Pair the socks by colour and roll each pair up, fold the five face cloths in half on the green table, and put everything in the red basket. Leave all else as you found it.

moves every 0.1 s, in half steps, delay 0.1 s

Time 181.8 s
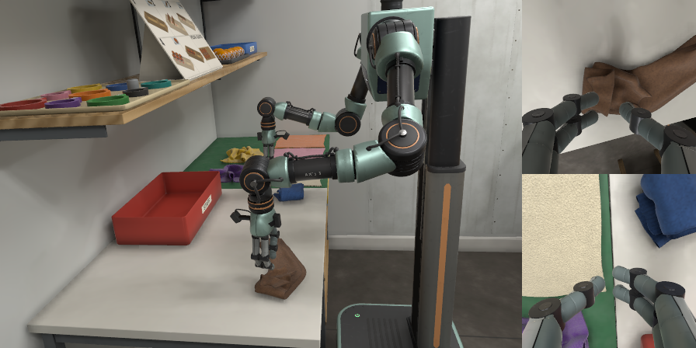C518 R502627665500600500483500401008t500487645i512512647m488511646e578586652 L497630482506599513540486591022t500520646i512481646m488481647e572561468

L504498468 B503483500
L502498468 B503484500
L503498470 B503485500
L503498470 B503485500
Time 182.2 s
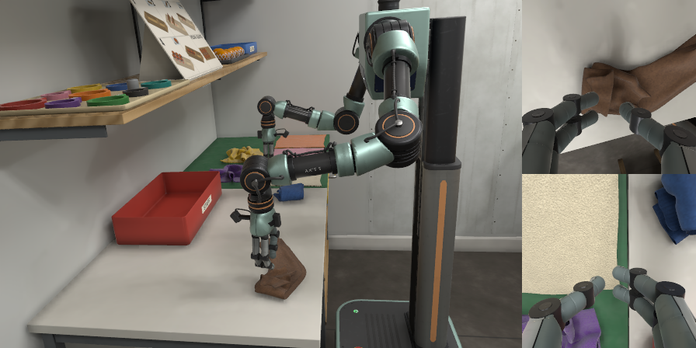C518 R502627672500600500483500401008t500487645i512512647m488511646e578586659 L497630482506599513540486591022t500520646i512481646m488481647e572557473

L503498470 B502485500
L503496472 B502485500
L502496476 B502487500
L502496478 B503488500
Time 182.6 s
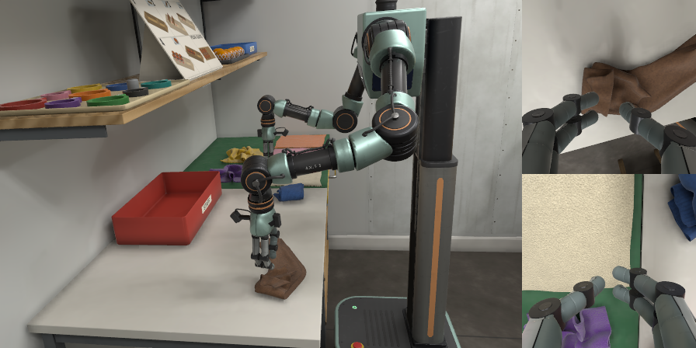C518 R502627678500600500483500401008t500487645i512512647m488511646e578586665 L497630482506599513540486591022t500520646i512481646m488481647e571555478

L502498480 B502489500
L502498480 B502490500
L503498484 B501492500
L504496487 B501493500
